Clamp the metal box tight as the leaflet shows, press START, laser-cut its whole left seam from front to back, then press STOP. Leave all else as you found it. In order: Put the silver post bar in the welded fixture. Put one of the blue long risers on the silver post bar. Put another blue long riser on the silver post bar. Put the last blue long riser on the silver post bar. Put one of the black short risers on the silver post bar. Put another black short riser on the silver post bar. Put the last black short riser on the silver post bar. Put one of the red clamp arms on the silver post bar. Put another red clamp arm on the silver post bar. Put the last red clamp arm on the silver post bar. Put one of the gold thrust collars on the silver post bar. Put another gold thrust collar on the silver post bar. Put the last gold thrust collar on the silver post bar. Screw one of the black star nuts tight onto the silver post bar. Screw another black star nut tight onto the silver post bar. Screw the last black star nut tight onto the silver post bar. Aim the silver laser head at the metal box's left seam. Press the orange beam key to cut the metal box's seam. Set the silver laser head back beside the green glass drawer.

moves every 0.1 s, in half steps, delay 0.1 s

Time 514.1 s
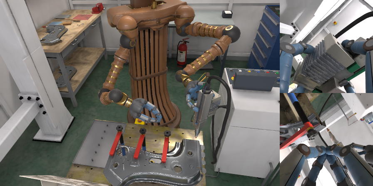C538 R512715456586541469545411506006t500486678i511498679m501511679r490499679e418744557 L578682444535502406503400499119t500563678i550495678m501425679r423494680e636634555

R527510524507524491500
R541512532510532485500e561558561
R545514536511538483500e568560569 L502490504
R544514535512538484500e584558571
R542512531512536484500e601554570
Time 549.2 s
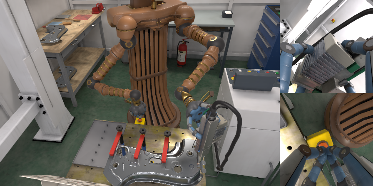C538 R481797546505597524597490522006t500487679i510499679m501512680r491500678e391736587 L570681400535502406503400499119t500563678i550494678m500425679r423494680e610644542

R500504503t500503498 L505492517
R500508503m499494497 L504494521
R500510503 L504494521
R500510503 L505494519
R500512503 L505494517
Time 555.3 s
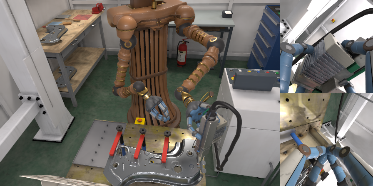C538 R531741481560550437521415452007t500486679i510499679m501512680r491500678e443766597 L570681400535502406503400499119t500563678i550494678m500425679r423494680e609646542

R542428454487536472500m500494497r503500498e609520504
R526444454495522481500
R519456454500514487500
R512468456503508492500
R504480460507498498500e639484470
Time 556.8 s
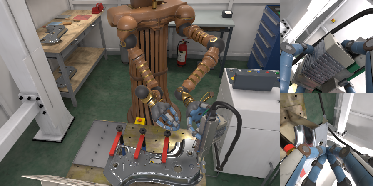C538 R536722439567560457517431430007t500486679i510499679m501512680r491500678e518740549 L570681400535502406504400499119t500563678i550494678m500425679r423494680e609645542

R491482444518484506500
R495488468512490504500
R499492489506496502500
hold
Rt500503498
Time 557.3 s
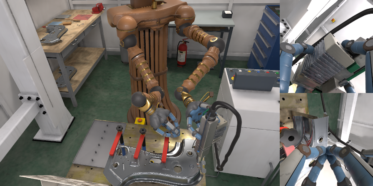C538 R534720430569566470526439425007t500486679i510499679m501512680r491500678e516729534 L570681400535502406503400499119t500563678i550494678m500425679r423494680e609645542

hold
Rm500495496
hold
hold
R502494507m500495497
hold
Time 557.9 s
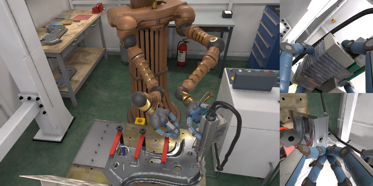C538 R534720430569566470526439425007t500486678i510499679m501513679r491500678e516729534 L570681400535502406503400499119t500563678i550494678m500425679r423494680e609645542

hold
hold
hold
hold
hold
hold
hold
hold
hold
hold
hold
hold
hold
hold
hold
Ri496500497
Rt500502498
hold
hold
Rt500503499
hold
hold
hold
hold
hold
hold
hold
hold
hold
hold
hold
hold
hold
hold
hold
hold
hold
hold
hold
hold
hold
hold
hold
hold
hold
hold
Ri495500498
hold
hold
hold
hold
hold
hold
hold
hold
hold
hold
hold
hold
hold
hold
hold
hold
hold
hold
hold
hold
hold
hold
hold
hold
hold
hold
hold
hold
hold
hold
hold
Rm499494498
hold
hold
hold
Rm500495497
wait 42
Rr503500498
hold
hold
hold
R502498517496504499500 L503486510
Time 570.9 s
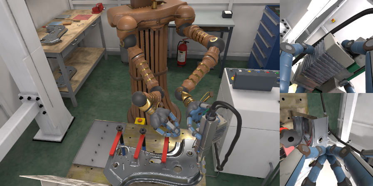C538 R534720430569566470526439425007t500486678i510498679m501512679r491499678e516729534 L570681400535502406503400499119t500563678i550494678m500425679r423494680e609645542

R504502534490508497500 L503486515
R508506560482514496500 L505486522
R511510580475520496500 L504486527e506492502
R511510583475522496500 L505488529e512496504
R508510577478520495500i496501497 L505488529e515502504
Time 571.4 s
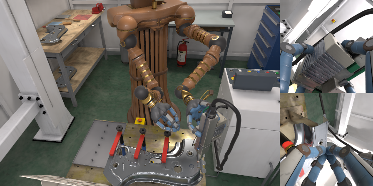C538 R536722445564557449513426434007t500486678i510498679m501512679r491499678e516747558 L571681405534502406503400499119t500563678i550494678m500425679r423494680e613643544

R508512570479518494500 L507492526e510498503
R507514562481516495500 L505490522e510500503
R503512554482514496500i496501498 L504488521e510502503
R503510548482512496500 L505488522
R502510545485512496500 L505490522
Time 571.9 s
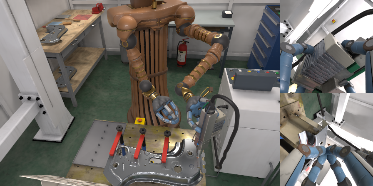C538 R537725460557545431501416447007t500486678i511499678m501512679r491499678e496764586 L572681410534502406503400499119t500563678i550494678m500425679r423494680e617641545

R503510548485512496500 L504488524
R496516553487506500500 L504488527
R490526558489498504500 L506488531
R486534560493492509500 L508488535
R476550560501478518500 L508490542
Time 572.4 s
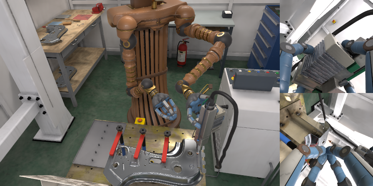C538 R535731474553538425502411455007t500486678i510499679m501512679r491499678e460769599 L573681417534502406503400499119t500563678i550494678m500425679r423494680e622639547

R462566557509464527500 L511488547
R453574552515456532500 L510488549e521486512
R449574551518452535500e508500493 L510488549
R448574553518452535500e527504488 L510488549
R448572556518454535500e535506485 L513490548
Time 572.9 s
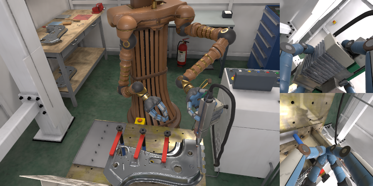C538 R523752489562563453544423454007t500486678i510499679m501512679r491499678e448767601 L576681430534502406504400499119t500563678i550494678m500425679r423494680e629635551

R450568560517454534500e532504482 L510488546
R449564564515456532500e515502484 L508488542
R447560570515458532500e490498490 L507490536
R447556573515460530500 L505492532
R448552576513462528500 L504492527
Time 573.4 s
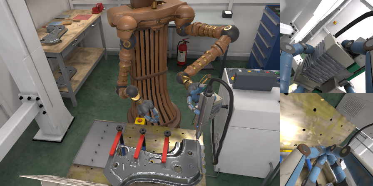C538 R508770507552584486579446470007t500486678i510499679m501512679r491499678e441766600 L578681440534502406503400499119t500563678i550494678m501425679r423494680e634633554

R448550579513462528500 L505492519
R448546581513462528500 L503492512
R448546581513462528500 L501494511
R450546583513462528500e431470497 L501496508
R450544583514464527500e433468495 L501494508
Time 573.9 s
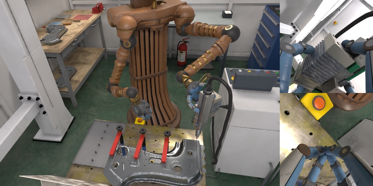C538 R493784529529595510596471496007t500486678i510499679m501512679r491499678e421758603 L579682442534502406503400499119t500563678i550494678m501425679r423494680e635633555

R454544578513464526500 L501494508
R457544570513466523500 L501494508
R467542555511474519500e452470480 L502494507
R477540538507482513500e448464469 L503494505
R487538523504490508500e454466468 L502496507
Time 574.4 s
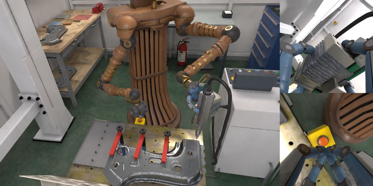C538 R482797545506597523597489520007t500486678i510499679m501512679r491499678e404748600 L579684443535502406503400499119t500563678i550494678m501425679r423494680e635634555

R494534511e461470472 L501494506
R498526506e473476476 L501492506
R499518504e482484484 L501490506
R500508503e493492489
Re498498496
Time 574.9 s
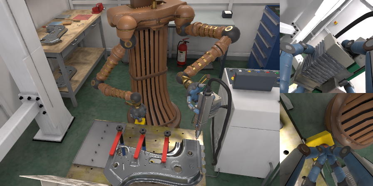C538 R481804546504597524597490521007t500486678i510499679m501512679r491499678e397742595 L579685444535502406503400499119t500563678i550494678m501425679r423494680e635634555

hold
Ri496500498
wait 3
R500498500
hold
hold
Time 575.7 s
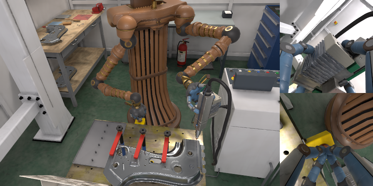C538 R481804546505597524597490521007t500486678i511499679m501512679r491499678e397742595 L579685444535502406503400499119t500563678i550494678m501425679r423494680e635634555

hold
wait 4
R500500503e496496489 L500490503
R500502503i496501498e489490481 L500490497
R500510503e488488480 L498490493
R500518503e489488481 L497488488
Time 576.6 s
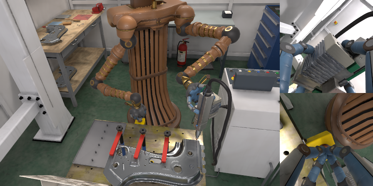C538 R481805546505597524597490521007t500486678i511499679m501512679r491500678e394740592 L579685442535502406503400499119t500563678i550494678m501425679r423494680e635635554

R500514503t500505498i492501496m500492496r506500497e494492488 L496488486
Rt500505498 L497488485
Rt500506498i491501496m499491496r506500498 L498490483
Rt500507497i490501495m498490495r507500497 L496490482
Rt500509496i489501494m498488494r508500496 L496488482
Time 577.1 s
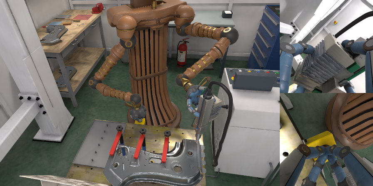C538 R481806546505597524597490521007t500486679i510499679m502512679r493500677e393739591 L578685436535502406503400499119t500563678i550494678m501425679r423494680e632636552

Ri487501493m498487493r510500495 L495488483
Rt500510494i486501492m498485492r511500494 L495488483
Rt500511494i485501491m498484491r512500493 L495488483
Rt500512494i483502491m498483491r513500493 L496488482
Rt500513493i482502490m498482490r514500492 L495488483
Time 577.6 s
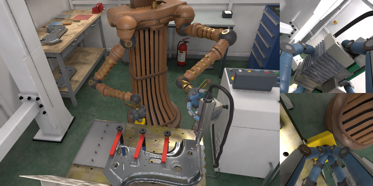C538 R481806546505597524597490521006t500486679i509498679m502511679r493500677e393739591 L576685430535502406503400499119t500563678i550494678m501425679r423494680e629638551

Rt500514493i481502489m498481489r516500491 L495488483
Rt500515492i480502488m498479488r517500490 L497488485
Ri479502487m498478487r518500489 L498488483
Rt500516491i478502486m498477486r519500488 L496488482
Rt500517490i477502485m498476485r520500487 L495488483
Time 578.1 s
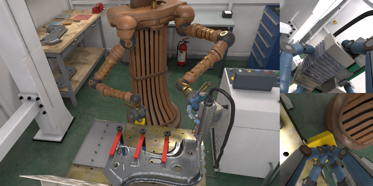C538 R481806546505597524597490521005t500486680i509498679m502511679r494500678e393739591 L575685424535502406503400499119t500563678i550494678m501425679r423494680e626640549

Ri476502484m498475484r521500486 L495488483
Rt500518489i475502483m498474483r522500485 L495488483
Rt500519488i474502482m498473482r523500484 L496488482
Rt500520488i473502481m498472481r524500483 L495488483e481502492
Rt500520487i472502480m498471480r525500482 L497488485
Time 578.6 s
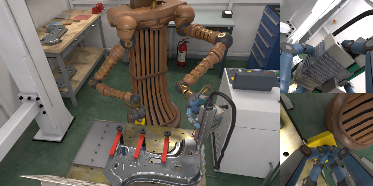C538 R481806546505597524597490521004t500487679i509498679m502511679r494500677e393739591 L574685418535502406503400499119t500563678i550494678m501425679r423494680e622641547

Rt500521486i471502479m498470479r526500481 L495486483
Rt500522486i470502478m498469478r527500480 L498488483
Ri469502478r528500480 L496488482
Rt500523485i468502476m498468476r529500478 L495488483
Rt500501500i497502500m498497500r499500502 L495486483
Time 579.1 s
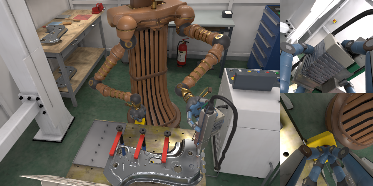C538 R481806546505597524597490521004t500487679i509498679m502510679r494500677e393739591 L572685412535502406503400499119t500563678i550494678m500425679r423494680e618643545

Rt500505497i493502496m498493496r503500498 L497488485
Rt500513492i481502488m498481489r515501490 L495488483
Rt500523485i468502477m498469478r527501480 L495490483
Rt500525484i466502475m498467476r530501478 L496488482
L498488483
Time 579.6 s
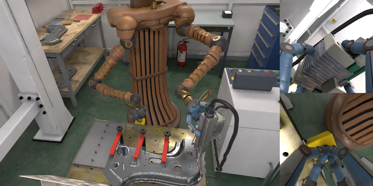C538 R481806546505597524597490521004t500486679i509498679m503510679r494499677e393739591 L571685406535502406503400499119t500563678i550494678m501425679r423494680e614645544

L495486483
L497486485
L497488485
L497490488
R502504504 L496488492
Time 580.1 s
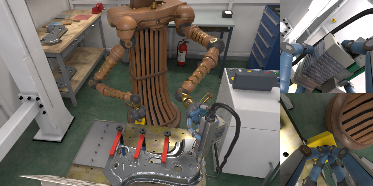C538 R481806546505597524597490521004t500487679i509498679m503510679r494499677e393739591 L570685400535502406504400499119t500563678i550494678m500425679r423494680e609648542

R502498504 L498486496
R502482504
R503464505e489482478 L502484504
R503456505t500523485e480468461 L503472505
R500458503e486478469 L503460505
